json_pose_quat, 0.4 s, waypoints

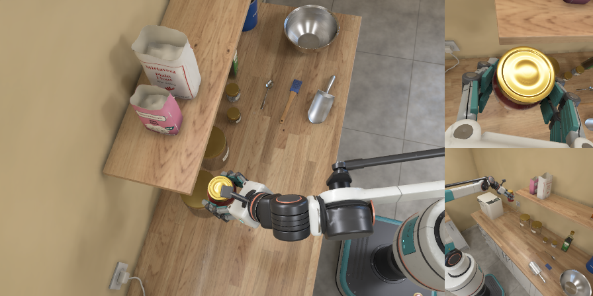R 734 128 491, 67 -22 -71, -31 -95 0, 70. Camera 582 338 1398, 19 -33 -92, -96 -26 -10
{"arm": {"position": [0.734, 0.128, 0.491], "rotation": [0.060, 0.914, -0.148, 0.374], "gripper": 0.070}}

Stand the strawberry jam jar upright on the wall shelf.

{"arm": {"position": [0.769, 0.121, 0.582], "rotation": [0.044, 0.917, -0.106, 0.383], "gripper": 0.059}}
